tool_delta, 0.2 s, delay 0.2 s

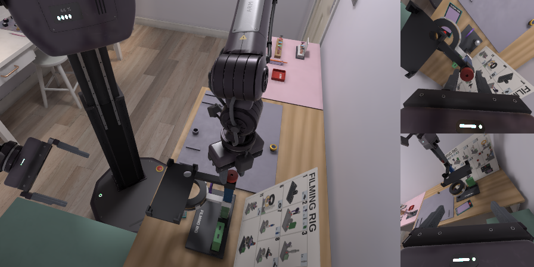R -290 542 324, 86 50 -7, -30 39 -87, 110. L 91 533 335, 4 100 0, 90 -3 43, 39. Base. Camera 833, 2 75 66, 100 -3 0

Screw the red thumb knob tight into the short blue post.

R500500500500500500500 L500500500500500502481 B500500500
